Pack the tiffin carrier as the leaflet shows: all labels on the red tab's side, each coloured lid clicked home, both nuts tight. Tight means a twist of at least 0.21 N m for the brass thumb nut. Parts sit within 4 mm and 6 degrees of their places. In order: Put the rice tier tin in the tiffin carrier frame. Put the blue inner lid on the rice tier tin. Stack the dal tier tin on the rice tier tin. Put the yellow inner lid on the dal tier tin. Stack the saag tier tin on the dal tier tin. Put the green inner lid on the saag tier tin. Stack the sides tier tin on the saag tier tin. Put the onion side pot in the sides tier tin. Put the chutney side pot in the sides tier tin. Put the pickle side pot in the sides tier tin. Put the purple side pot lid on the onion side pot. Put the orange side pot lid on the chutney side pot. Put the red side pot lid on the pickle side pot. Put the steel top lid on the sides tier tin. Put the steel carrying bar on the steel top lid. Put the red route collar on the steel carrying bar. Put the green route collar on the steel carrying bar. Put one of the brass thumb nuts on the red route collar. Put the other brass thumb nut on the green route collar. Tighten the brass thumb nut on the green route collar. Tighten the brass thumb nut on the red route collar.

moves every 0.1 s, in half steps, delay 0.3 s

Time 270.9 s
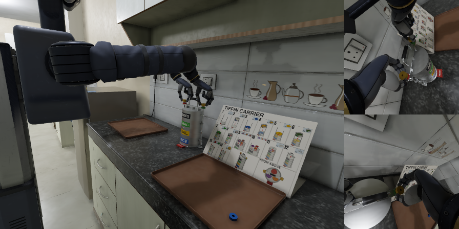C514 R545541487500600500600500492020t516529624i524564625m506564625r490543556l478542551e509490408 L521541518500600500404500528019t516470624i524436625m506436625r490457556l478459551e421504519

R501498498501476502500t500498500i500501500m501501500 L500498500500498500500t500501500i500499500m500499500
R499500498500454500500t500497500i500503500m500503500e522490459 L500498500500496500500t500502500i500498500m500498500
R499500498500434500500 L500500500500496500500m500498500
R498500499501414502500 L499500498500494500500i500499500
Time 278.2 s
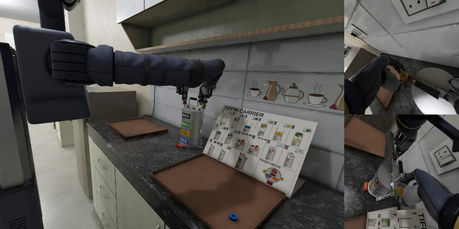C514 R545541487500600500484500599028t515525625i524568625m506568626r490541566l478539559e516501394 L521541518500600500496500400028t515475624i524432625m506432625r490460566l478460559e439497499

R498500501500502500500t500502499i500497500m500498499 L498500501500514500500t500501500i500505500m500504500
R498500501500504500500t500506498m500498498l500500499 L498500501500532500500t500497499i499501499m500500499
R498500501498508501500t501512496i499497498m500495497r500500497l500500498e503500497 L500500500500550500500t501489497i499504498m500502498r500500498l501500498e461498555
R498500501500510500500t502518495i499494498m500493497l501500497e504496493 L498500501498574499500t501482495i498508497m500506497r500500497
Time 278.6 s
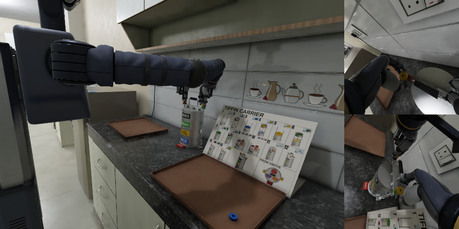C514 R545541487500600500484500599023t515527625i524565626m506565626r490541566l479539560e516501394 L521541518500600500494500400024t515473624i524435626m506434625r490460566l478460559e439497499

R498498501500514500500t502519494i499492497m500492497r500500497 L498498501498594501500t501482495i499510497l501500497
R498498501500520500500t503519494r500500497l501501497 L498498501498602501500m500506498r500500497
R498498501500526500500m500491497r500500497 L498500501499602498500i499511497m500507498r500500497l500500498
R498498501500542500500i498492498r500500497l500500498 L498498501499598498500r500500497l500500498e453514538
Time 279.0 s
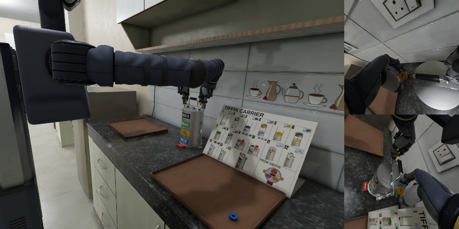C514 R545541487500600500489500599020t514529624i524565625m506564624r490541564l479539558e517501393 L521541518500600500459500409020t515471623i523436625m506436624r490460564l479460558e431497509

R498498499500558500500m499492497r500500497l500500498 L498498501499594498500r500500497l500500498
R498500499500570500500 L501498502498580499500e490506509
R496500499500578500500r500501498l500501498e501490498 L501498502498564499500r500499497l500499498
R496500499500586500500e497508513 L501498502499552498500
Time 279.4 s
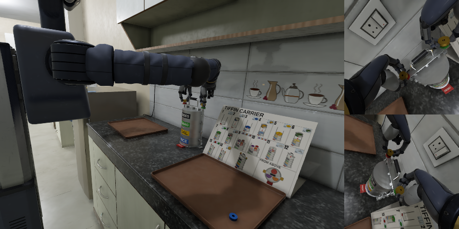C514 R545541487500600499510501599020t514530624i524564625m507564625r490540560l479540555e518500389 L521541518499600501409500459019t516470624i524435625m507436624r490460561l479460555e419500520

R498500501500596500500 L501500502500544500500
R498500501498602501500i499491497r499501499l500501499 L500498500500536500500r499499499l500499499
R498500501498604499500 L498498501500522500500
R499498502498598499500 L498500501498510501500
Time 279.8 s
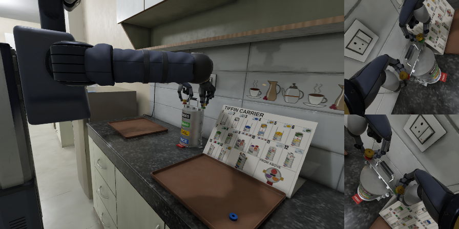C514 R545541487500600500561500579019t514530624i523565625m506564625r491541558l479540552e518498387 L521541518500600500400500508019t516471624i524436625m507437624r490459557l479459553e418501521

R498498501498582499500r500501499l500501499e463490577 L498500501500506500500t500483495r500499499l500499499
R500498500500558500500 L500498500500504500500
R500498500500528500500
R499498498498508501500
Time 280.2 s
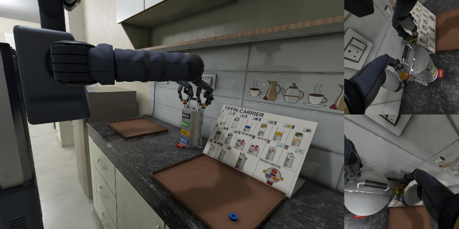C514 R545541487500600500598500518019t514530624i524565625m506564625r490542557l478541551e513497401 L521541518500600500404500526019t516471624i524436625m507437624r490458557l478459552e421502519

hold
hold
hold
hold
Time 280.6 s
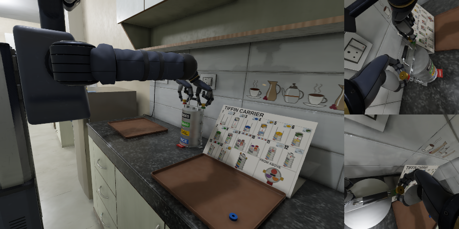C514 R545541487500600500600500492019t514530624i524565625m506564625r490543556l478542551e510496408 L522541518500600500404500528019t516471624i524436625m507437624r490458556l478458551e421503519

hold
R498496501
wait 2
R498498501500492500500t502511497i499494498m500495498 Lt500490497i499506498m500504498
R498498501500482500500t500502500i500499500m500499500 Lt500498500i500501500m500501500
R498498499500462500500t500499500i500501500m500501500 L498500501500498500500t500501500i500499500m500499500
R498498499500442500500t499498500i500502500m500503500 L498500501500496500500t500502500i500497500m500497500
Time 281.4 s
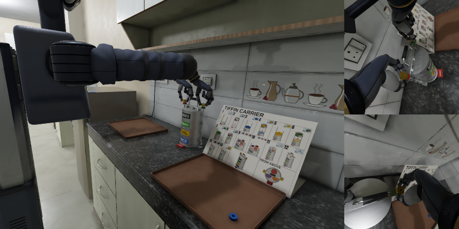C514 R545541487500600500600500492019t514530624i524565625m506564625r490543556l478542551e509496408 L522541518500600500404500528019t516471624i524436625m507437624r490458556l478458551e421503519

R498498499501422502500i500502500e531504433 L498500501500494500500
R498500499501406502500t500499500 L499500498500490500500t500501500
R499500498501400502500i500499500 L499500498500476500500i500499500m500499500r500501502l500501501
R501502498502400501500 L498500499500460500500m500498501r500501504l500501502
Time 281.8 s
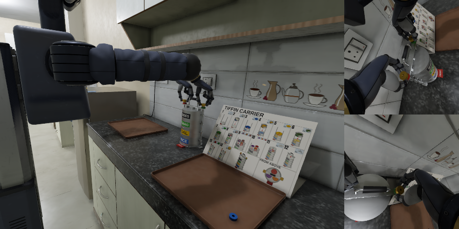C514 R545541487500600499598500519023t515528624i524567625m505566625r490543556l478542551e513497401 L522541518500600500404500526023t516473624i525434625m507435624r490458556l478458551e421503519

R502500499502404501500e509514466 L498498501500446500500t499501500i499499500l501502505
R500500500502410499500m500499500 L498500501500436500500l501501503
R501498502502416499500 L498500499500420500500r500501505l501502503
R501500502501424502500t500499500r500499501l500499501 L499498498500406500500l501502503
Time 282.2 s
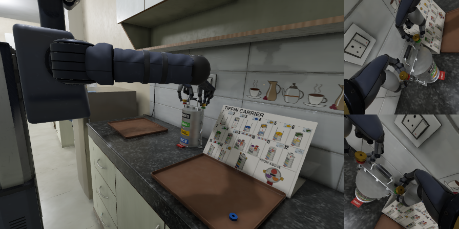C514 R545541487500600499563501578025t515528624i524567625m505568625r490543556l478542551e518500388 L521541518500600500400500509026t516474624i525432625m507433624r490459558l478458552e419501521

R501502502501446502500 L501500498500400500500r500501505
R500502500502470499500r500500501 L503500497500398500500r500500502l500500502e557504453
R500500500500482500500 L502500499500398500500m500499500r500500502
R500500500500486500500 L501500498500400500500l500500501
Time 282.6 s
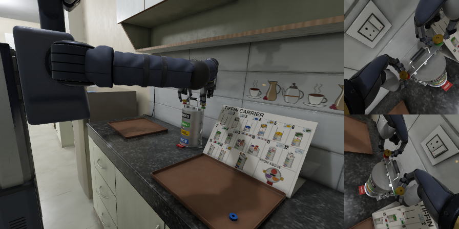C514 R545541487500600499506501600025t515526624i524566625m505567625r490542556l478542551e517503390 L521541518500600500411500454028t515474624i524431625m507432625r490460563l479461557e419498520

R500500500500488500500e496502507 L499500498501414502500l500500501e565484421
R500500500500490500500 L500500500501434502500
L501498502501462502500
Ri500501500m500501500r500500502l500500502 L500500500
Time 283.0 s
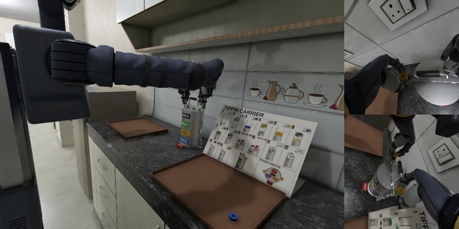C514 R545541487500600500488500599026t515526624i524566625m505567625r490542557l478541552e516503393 L521541518501600500465500406028t515475624i524431625m507432625r490460566l479461559e432498508

Rl500500503
L498502501500500500500
R500500500t500499500r500500502
hold
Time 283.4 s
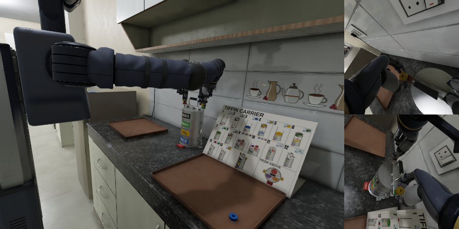C514 R545541487500600500483500599026t515526624i524566625m505567625r490542558l478541552e516503395 L522541518500600500496500400029t515475624i524431625m507431625r490460566l478461559e439496498

Rr500499501l501499501
Rm501500500r500499503 L498500501
R500500500i500501500r500498503l500500502
Rm501501500r500499503l500500502 Lt501499500
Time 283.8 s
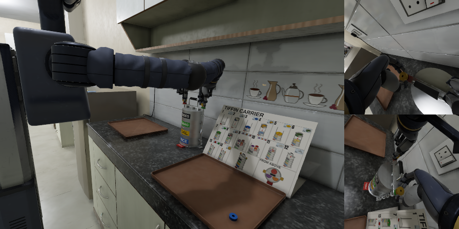C514 R545541487500600500484500599027t514525624i524567625m505568625r490542560l478541555e516503395 L522541518500600500496500400029t515475624i524431625m507431625r490460566l478461559e439496498

Rr500500502
Rr500500502l500500501
Rr500500502l500500501
Rt500505500i500496500m500495500l501499502 L500500500500502500500t500500501i500505500m500505500
L500500500500508500500t499500500
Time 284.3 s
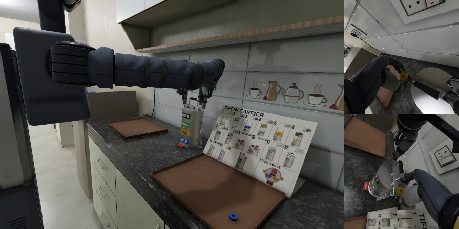C514 R545541487500600500484500599028t515525624i524568625m507569625r490540565l478540557e516503395 L521541518500600500496500400029t515475624i524431625m507431625r490460566l478461559e439496498

R500500500500504500500i500496500m500495500 L500500500500520500500i500505500m500505500
R498500501500506500500t501503499i499500500m500499499 L498500501500538500500t500493499i500501500m499501500
R499500502500508500500t501510497i499497499m499496498r500500498l500500499 L498500499500560500500t501486497i499504498m499503498r500500497l501499498
R498500501500512500500t502518495i499494498m499492497r500500497l500500497 L498500499500584500500t501484496i499505498m499505498e438500574
R500500500500516500500t502520494i499493498m499492497 L498498501498598501500t501486496i499507498m500505498r500500497l501499497
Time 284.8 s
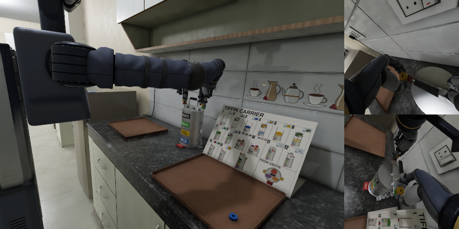C514 R545541487500600500485500599023t515527625i524564625m507565626r490540566l479539559e516503394 L522541518500600500489500401024t515475625i524436625m507436625r490460566l478461559e438496501

R500500500500522500500i499493498m500491497r500500497l501501498 L498498501498602501500t501485496i499509498m500506498r500500497
R500500500499532498500t502519494i499492498r500500497l501501498 L498498501499602498500t501484495i499510497m500507497r500500497l500500498
R500500500499550498500r500500497l501501498 L500498500499596498500t500483495i499511497m500508497r500500497l500500498e463514531
R499500498500564500500r500500497l500500498 L501498502498588499500r500500497l500500498
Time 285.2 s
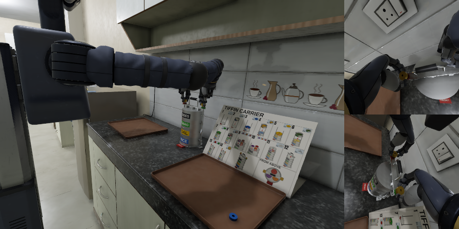C514 R545541487500600500493500600020t515529624i524563625m506565625r490540563l479540557e517503392 L521541518499600500437500422020t515471624i523435625m506437625r490460563l479460557e426497514

R499502498500576500500e503496487 L501498502498574499500l500499498
R498502499500584500500m500490496r500501497l500500498 L502498501499562498500t500484495r500499497l500499498
R498502499500592500500 L502498501500550500500
R498502501499600502500t503517495l500501498 L500498500498542501500t500485495i498509497m500506497l500499498
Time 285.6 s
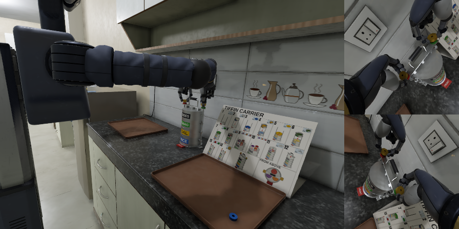C514 R545541487500600500527500596019t514530624i524563625m506565625r490540560l479541554e518501387 L521541518499600500402500481019t515470624i524435625m506437625r490460560l479460554e418501521

R498502501499604502500r499501499 L500498500498528501500t500486496m500505498r499499499
R498500501498604501500 L500498500500516500500
R498500501498590499500e465490574 L500498500500508500500t500485496r500499499
R500500500498570499500t503516496i498493498m499491497r500501499e467484566 L500498500500504500500r500498499e503498497
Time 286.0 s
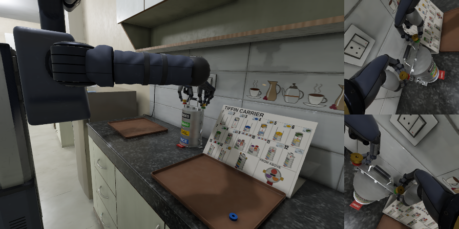C514 R545541487500600500580500560019t514530624i524563625m507565625r491541557l479541552e517499391 L521541518500600500402500520019t515471624i524436625m506437624r490459557l478459552e420504520

R500500500498542501500 Le502496499
Rt503516495r500501499
Rt502515495m500492497
R499500498500500500500t502514496i499494498
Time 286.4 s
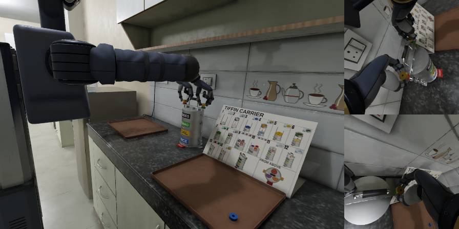C514 R545541487500600500600500500019t514530624i524563625m506565625r490542557l478541551e511497406 L522541518500600500404500528019t515471624i524436625m506437624r490458556l478458551e421503518

Rm500493497
Rt502512497i499495499m500494498 Lt499487496i499507498m500504498
R499500498500494500500t501505499i499498500m500497499 Lt500495498i499503499m500502499
R500500500500486500500t500499500i500501500m500501500 Lt500501500i500499500m500499500
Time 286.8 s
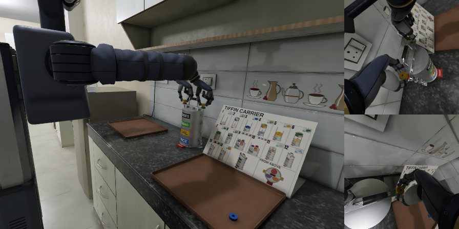C514 R545541487500600500600500492020t515530624i524563625m506564625r490543556l478541551e509497408 L522541518500600500404500528019t515471624i524436625m506437624r490457556l478458551e421503518

R500502500500466500500t500498500i500502500m500502500 L500498500500498500500t500502500i500498500m500498500
R498502499501446502500t499497500i500503500m500503500 L500498500500496500500t500503500i500497500m500497500
R497500497501426502500e531504433 L500500500500494500500t500502500
R499500496500410500500 L499500498500492500500i500499500m500498500r500501501l500501501
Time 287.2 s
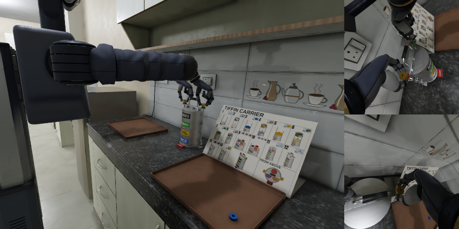C514 R545541487500600500600500497022t515528624i524564625m506565625r490543556l478541551e510497407 L522541518500600500404500528021t515472624i524435625m506437625r490457556l478458551e421503518

R499500498500400500500t500499500r500500503l500499502 L499500498500480500500m500498500r500501502
R500500500501398502500r500499504l501497503 L499500498500464500500r500502506l501502505
R500498500502402501500e511516464 L498500501500448500500m500499501r500501504l501501504
R502498499502408501500l501499502 L496500501500438500500r500503504
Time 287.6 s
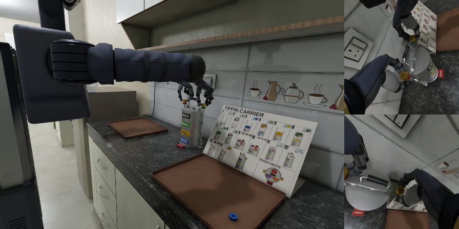C514 R545541487500600499588500547027t515526624i524567625m506568625r490543556l478541551e516498394 L522541518500600500403500524027t515475624i524432625m506434625r490457556l478458551e421503519

R502498501502416499500r500500502l500500502 L498500499500426500500r500502503l500500502
R501498504502424501500i500501500l500501504 L499500498500412500500r500501503
R501502502502442501500r500500502 L501500498500404500500l500500502
R500500500502464499500r500500502 L501500498500400500500r500499502l500500502
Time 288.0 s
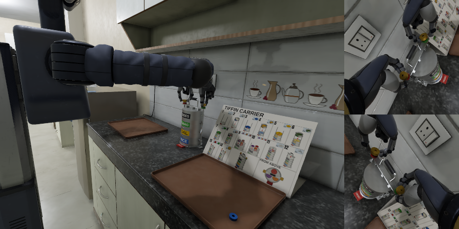C514 R545541486500600499536501593028t515525624i524568625m506568625r490541560l479539554e518502387 L521541518500600500401500489028t515475624i524432625m506432625r490459561l479460555e418501521

R499500498500480500500r500500502l500500502 L501498498500398500500
R499500498500486500500r500500502 L501498498500398500500
R500500500500488500500 L502500499501410502500r500500501l501500501
R500500500500490500500r500499501 L500502500501426502500
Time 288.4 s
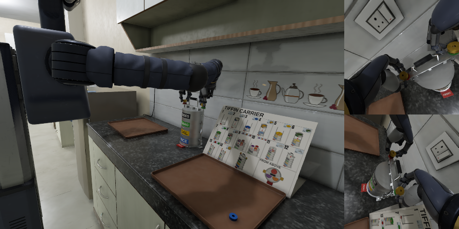C514 R545541487500600500494500600028t515525624i524568625m506568625r490541563l479540558e517504392 L521541518500600500429500429028t515475624i524432625m506432625r490460564l478460558e424498516

R501498502500494500500r500499501 L500502500501452502500l500501501
hold
Rr500499501
R498500501
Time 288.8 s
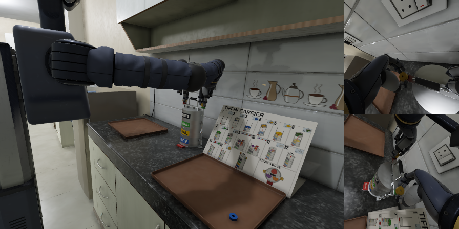C514 R545541487500600500485500599028t515525624i524568625m506568625r490541565l478539560e516505394 L522541518501600500487500401028t515475624i524432625m506432625r490460566l479460559e437497502

Rt500501500i500499500m500499500r500500501 L498500499500500500500m500501500
Rt500505500i500495500m500495500 L499500498500502500500i500504500m500505500
L500500500500508500500
R500500500500502500500t500502500i500499500m501500500 L498500501500524500500i500504500
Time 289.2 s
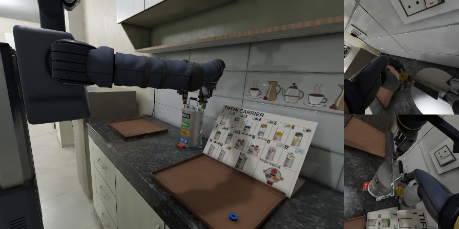C514 R545541487500600500484500599029t515525624i524568625m506568625r490540566l478539560e516504395 L522541518500600500496500400028t515475624i524432625m506432625r490460566l478461560e439497498

R498500501500506500500t501506498i499499499m500499499r500500499l501500499 L498500501500544500500t500495499i499500500m500501499l501500499e466496549
R498500501499510498500t501512496i499496498m500496497r500500497l501500497 L498500499500566500500t500489498i499503499m500504498r500499498l501499498
R498500501500512500500t502517495i499494498m500493497 L498500499500586500500t501486496i499505498m500506497r500500497l501500497
R499498502500518500500r500500497l501500497 L498500499498600501500t500490498m500505498r500500497l501500497
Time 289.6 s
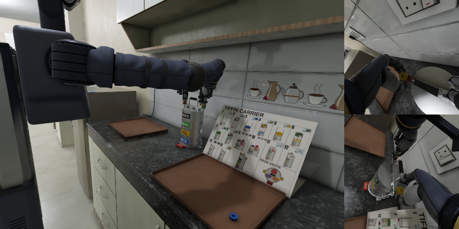C514 R545541487500600500485500599023t515527625i524565626m506565626r490540566l478539560e516504394 L522541518500600500488500401024t515475624i524436625m506436626r490460566l478461560e437497501

R499498502500522500500t502516496i499494499m500493498r500500497l500500498e506490484 L496500501498604501500t500489497m500506497r500500497l501500497e436512560
R498498501500536500500t502517495i499493498m499492497r500500497l500500498 L498498501498600499500t500488497i499507498m500507497r500500497
R500498500500552500500t502519494r500500497l500500498 L498498501499594498500t500486496i499509498m500508497r500500497l500500498e464510529
R499498498500566500500i499492498m499491497r500500497l500501498 L498498501499584498500t500485495i499510497r500500497l500500498
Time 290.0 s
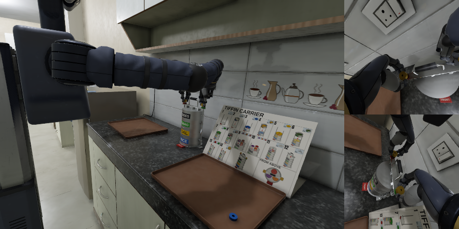C514 R545542487500600500494500600020t515529624i523564625m507565624r490540563l479539557e517505392 L521541518499600500434500425020t516471624i523435625m506437625r490460563l479461557e425498515

R498498499500578500500l500501498e502496493 L500498500500570500500l500500498
R498500499500586500500 L501498502498558501500m499509496r500499497l500499498
R498500501500594500500r500501498l500501498 L500498500498548501500
R498500501500602500500 L498498501499540498500t499486496i499508498m500507497l500499499
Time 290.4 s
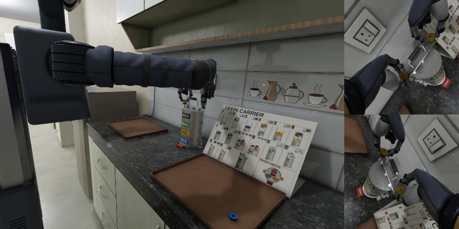C514 R545541487500600500529500596019t515530624i523563625m506564625r490540559l479540554e518502387 L521541518500600501401500484020t516470624i524435625m506436625r490460560l479461554e418501522

R498500501500604500500 L498498501499526498500t499489497i499507498m500506498r499499499l500499499
R498498501498602499500r499501499l500501499 L498498501500514500500t499490497i499506498m500505498
R500498500498586499500e466482578 Lr499499499l500499499
R500498500498564501500 L498498501500504500500r500498499
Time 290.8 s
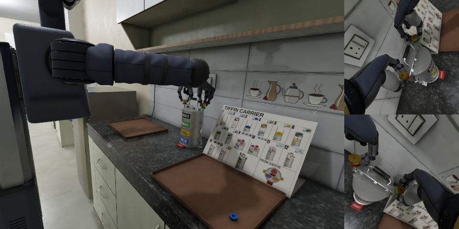C514 R545541487499600500583500556019t515530624i524563625m506565625r490541557l478541552e517501392 L521541518500600500402500521019t516471624i524436625m506437624r491459557l479460552e420503520

R499498498498536501500r500502499
L500498500t499489497i499508498m500506498
R499498498500502500500t502517495 Lt499487496m500507497
Lt499485495i498510497m500508497
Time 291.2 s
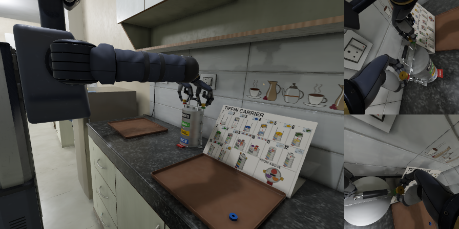C514 R545541487500600500600500498019t514530624i523563625m506565625r490541556l478542551e510498407 L521541518501600500404500528020t516471623i524435625m506437625r490458556l478458551e421503519

Rt502513497i499494499m500493498 Lt499488497i499507498m500506498
R499498498500492500500t501505499i500498499m500498499e504492493 Lt500496499i500502499m500502499e500500500
R499498498500482500500t500499500i500501500m500501500 Lt500501500i500499500m500499500
R498500499500462500500t500498500i500502500m500502500 L498498501500498500500t500502500i500498500m500498500
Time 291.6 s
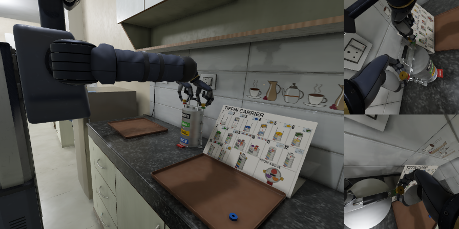C514 R545541487500600500600500492019t515529624i523563625m506564625r490543555l478542551e509498408 L521541518500600500404500528019t516471623i524435625m506437625r490457556l478458551e421503519

R498500501501442502500t499498500i500503500m500503500 L500498500500496500500
R499500498501422502500 L499500498500494500500
R499500496500406500500e530508429 L499500498500490500500
R499500496500400500500i500501500r500498502l500499502 L499500498500476500500
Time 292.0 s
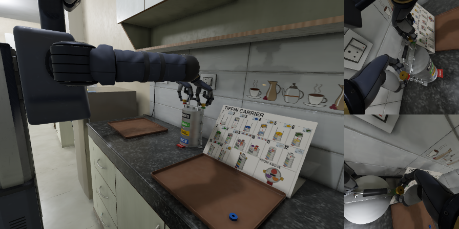C514 R545541487500600500599500512024t515527624i524565625m506566625r490543555l478542551e512497404 L521541518501600500404501527024t517472624i524433625m506435625r490457556l478458551e421503519

R499500498501400502500t500499500r500498504l500498504 L498500499500458500500
R500500500502404501500r500499504l500499503 L498500499500444500500t500499500
R501498502502408501500r500499502l500500503 L498498501500436500500
R501500502502416501500r500500502l500500503 L498500501498422501500e507494496
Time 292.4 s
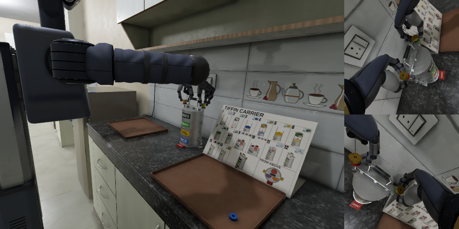C514 R545541487500600499570501572026t515526624i524567625m506568625r490542557l478541552e517499391 L521541518500600500401500514024t516473624i524433625m506435625r490457556l478458551e419503520

R501500504502424501500r500500502l500500502 L499500498498408501500
R501500502502446499500i500501500r500500502l501500502 L501500498500400500500
R498500501500470500500r500500502 L501498498500398500500
R499500498500482500500r500500502e497492511 L501500498501398502500
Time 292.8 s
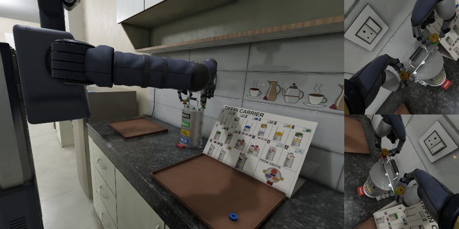C514 R545541487500600500512500599027t515526624i524568625m506568625r490541560l478541556e518504388 L521541518500600499407500463024t516472624i524433625m506434625r490457556l478458551e418501521

R500500500500486500500r500500502l500499501 L501498498501400502500
R502500499500488500500r500500502 L502500499501414502500e565480421
R500502500500490500500r500500502 L500502500501434502500
Rl501500501 L498500501501462502500
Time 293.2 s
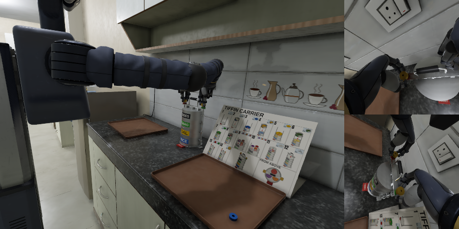C514 R545541487500600500489500599028t515525624i524569625m506568625r490541563l478541557e516504393 L521541518501600500456500410024t516473624i524433625m506435625r490457556l478458551e428498512

Rr500499501l501500501 L498500501500486500500
Lt501498499
Rl500499501
hold
